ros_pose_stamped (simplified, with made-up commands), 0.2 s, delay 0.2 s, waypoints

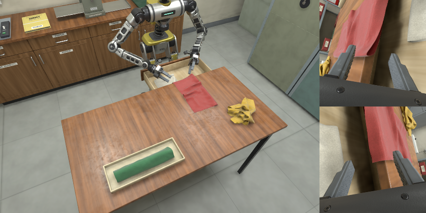R 429 -147 801, 75 58 -33, 41 0 91, 66. L 432 51 813, 71 -62 -33, -42 0 -91, 56. Base. Camera 1453 -721 1845, -58 28 -76, 43 90 1
right_pose: {position: {x: 0.4293, y: -0.1473, z: 0.8014}, orientation: {x: 0.448, y: 0.681, z: 0.548, w: 0.186}}
right_gripper: {position: 0.0658}
left_pose: {position: {x: 0.4320, y: 0.0506, z: 0.8132}, orientation: {x: -0.438, y: 0.687, z: -0.556, w: 0.164}}
left_gripper: {position: 0.0561}
base: {forward: 0.0000, left: 0.0000, turn_left: 0.000}

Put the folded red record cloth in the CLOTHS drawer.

right_pose: {position: {x: 0.4725, y: -0.1250, z: 0.7910}, orientation: {x: 0.445, y: 0.681, z: 0.550, w: 0.189}}
left_pose: {position: {x: 0.4620, y: 0.0315, z: 0.8038}, orientation: {x: -0.435, y: 0.686, z: -0.558, w: 0.170}}
